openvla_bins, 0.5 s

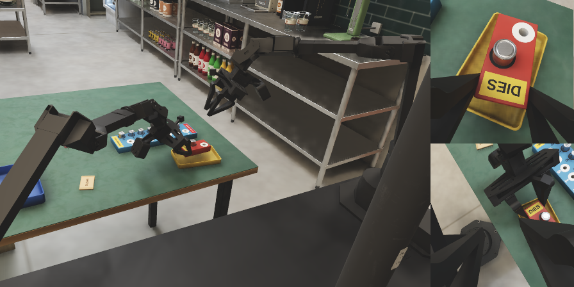R -13 -91 970, -58 76 29, -22 -50 84, 36. L -93 18 1095, 43 55 71, 55 46 -69, 44. Camera 1422, 11 -86 -50

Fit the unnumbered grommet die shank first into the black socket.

128 128 128 128 128 128 140 126 135 135 133 122 126 152
